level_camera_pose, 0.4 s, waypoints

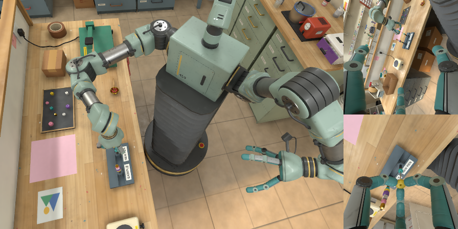R -148 879 301, 0 100 1, 96 0 29, 16, tips 0 -16 132, 14 8 132, -14 7 132. L 324 655 176, -86 49 14, 37 41 83, 142, tips 0 82 147, 71 -41 147, -71 -41 147. Base. Camera 1037, 10 88 47, 99 -11 0
R463720325500600501596500529016t500500500i500500500m500500500 L581664294414549514537541583142t500500500i500500500m500500500 B500500500

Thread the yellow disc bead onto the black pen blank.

R463721325500600501596500529001t500502499i497498498m503499498 L581664294414548514537541583142
